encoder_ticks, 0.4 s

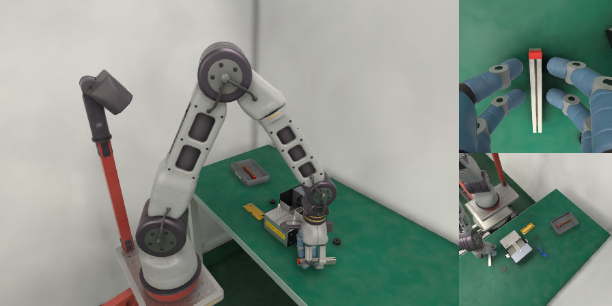R joints 30 18 130 0 31 -89, 659 -204 23, 0 0 -100, 52 85 0, 23, tips 19 -20 146, 18 20 147, -18 20 146, -18 -20 146. Torso joints 305. Base. Camera 119 -625 715, 48 74 -46, 83 -56 -3
2394,2258,3531,2050,2400,1036,23,19,-20,146,18,20,147,-18,20,146,-18,-20,146,305,0,0,2048

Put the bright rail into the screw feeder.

2392,2262,3530,2047,2399,1040,16,19,-16,146,18,15,147,-18,15,146,-18,-15,146,305,0,0,2048
